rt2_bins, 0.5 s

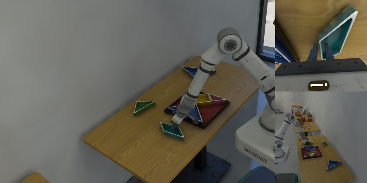R 451 350 29, 41 14 -90, -33 94 0, 20. Base. Camera -555 1165 1127, 72 -44 -54, -59 -80 -14

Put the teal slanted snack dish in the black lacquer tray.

0 128 128 128 128 128 128 255 128 128 128
